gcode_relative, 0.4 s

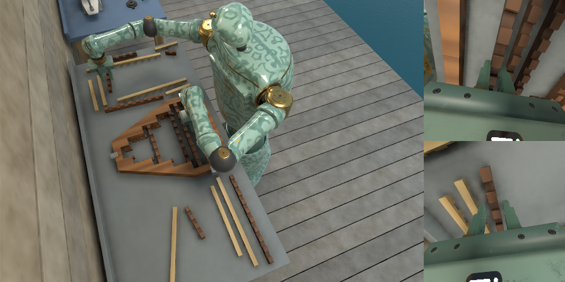R 576 -453 39, 0 0 -100, -96 27 0, 32. L 349 48 51, 0 2 -100, 99 -17 0, 16. Base. Camera 653 669 1080, -28 -44 -86, -85 52 1

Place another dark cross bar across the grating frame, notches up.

T1 G91 G1 X0.5 Y-0.1 Z-17.2
T2 G91 G1 X-1.2 Y-4.3 Z-5.5 A0.1 B0.2 C0.0 S0.0
